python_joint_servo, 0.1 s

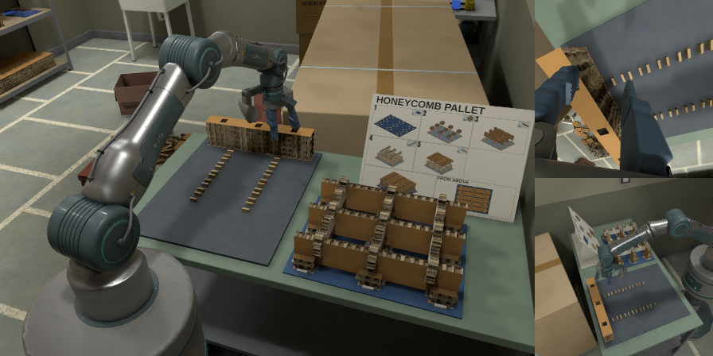R joints 16 54 61 -1 63 -59, 718 -202 141, 2 -2 -100, -69 72 -2, 65. Torso joints 186. Base. Camera -500 -481 872, 79 20 -58, 22 -98 -5
arm.servo_j([0.282, 0.945, 1.071, -0.013, 1.100, -1.038])
arm.gripper.move(0.065)
torso.move(0.186)
base.move(0.000, 0.000, 0.000)

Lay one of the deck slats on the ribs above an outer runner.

arm.servo_j([0.246, 0.989, 0.985, -0.009, 1.143, -1.170])
